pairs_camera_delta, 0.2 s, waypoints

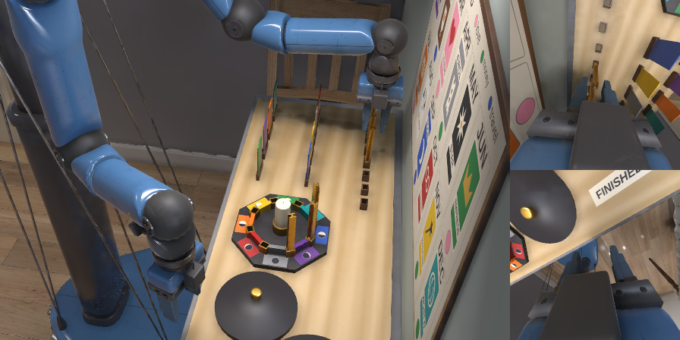R -128 228 1027, 1 72 69, -50 60 -62, 54. L 270 -104 1333, 0 72 69, -98 -12 13, 28. Base. Camera 989, 0 -72 -69

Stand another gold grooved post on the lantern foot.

R: position x=+0 y=+0 z=+0 | L: position x=+0 y=+24 z=+23 rotation rx=+0.0 ry=+0.0 rz=+0.1 | base forward=+0 left=+0 turn_left=+0.0
